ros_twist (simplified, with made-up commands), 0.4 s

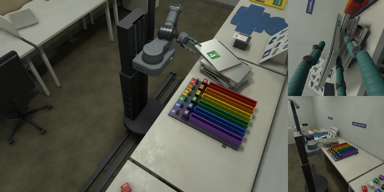R 262 392 116, 95 -31 0, -27 -83 -50, 60. Base. Camera 585 -942 1192, -32 51 -79, 84 54 0

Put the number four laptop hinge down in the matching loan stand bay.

twist: {linear: {x: 0.098, y: -0.034, z: -0.001}, angular: {x: 0.00, y: 0.00, z: 0.00}}
gripper: {position: 0.060}
cmd_vel: {linear: {x: 0.000, y: 0.000}, angular: {z: 0.000}}
